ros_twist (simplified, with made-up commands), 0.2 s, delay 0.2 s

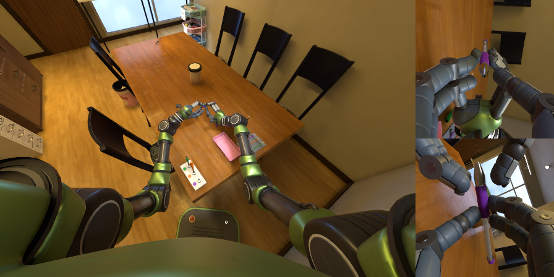R 730 67 133, 69 72 10, 16 -29 94, 5, tips 0 -12 145, 12 10 146, -12 10 146. L 698 97 148, 70 -64 -31, 17 -27 95, 17, tips 0 18 145, 12 -17 146, -12 -16 146. Base. Camera 104 7 741, 54 5 -84, 9 -100 0

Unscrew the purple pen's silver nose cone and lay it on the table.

right_twist: {linear: {x: 0.000, y: 0.000, z: 0.000}, angular: {x: 0.00, y: 0.00, z: 0.00}}
right_gripper: {position: 0.000}
right_thumb: {thumb_x: 0.000, thumb_y: 0.000, thumb_z: 0.000}
right_index: {index_x: 0.000, index_y: 0.000, index_z: 0.000}
right_middle: {middle_x: 0.000, middle_y: 0.000, middle_z: 0.000}
left_twist: {linear: {x: -0.001, y: 0.005, z: -0.008}, angular: {x: 1.28, y: -1.16, z: -0.54}}
left_gripper: {position: 0.017}
left_thumb: {thumb_x: 0.000, thumb_y: 0.000, thumb_z: 0.000}
left_index: {index_x: 0.000, index_y: 0.000, index_z: 0.000}
left_middle: {middle_x: 0.000, middle_y: 0.000, middle_z: 0.000}
cmd_vel: {linear: {x: 0.000, y: 0.000}, angular: {z: 0.00}}
